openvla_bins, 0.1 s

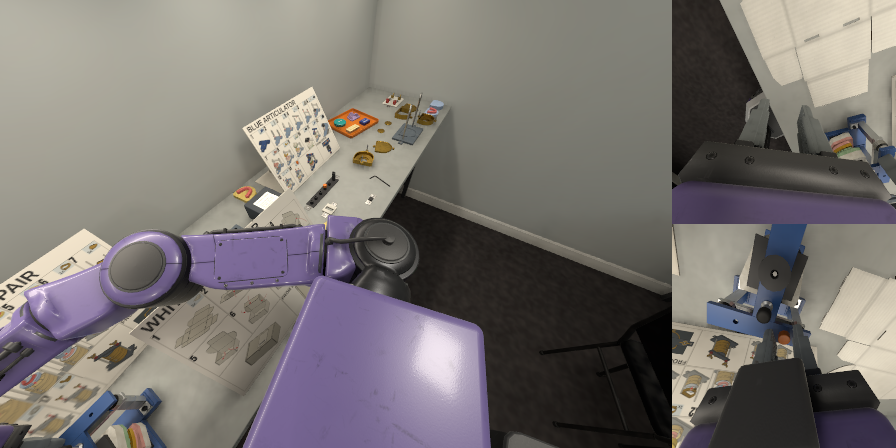R -485 385 368, 0 62 79, -6 78 -62, 25. L -460 573 174, 0 62 79, -47 -70 55, 39. Base. Head -71 52. Camera 672, 0 -62 -79

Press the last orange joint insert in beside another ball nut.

128 122 124 128 128 128 67 128 128 128 128 128 128 106 128 128 128 128 128
